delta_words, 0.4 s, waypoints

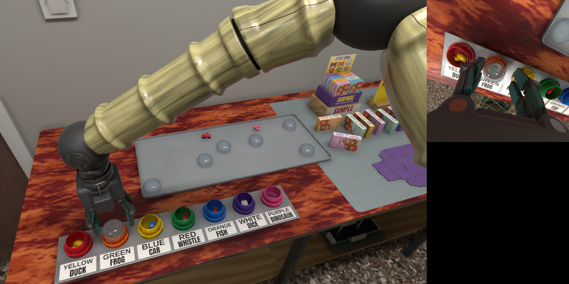R -213 568 368, 1 100 0, 92 -1 39, 61. Camera 647, 2 66 75, 100 -3 0

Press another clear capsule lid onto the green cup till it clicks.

R right 96 up 18 away 117 tipaway 0
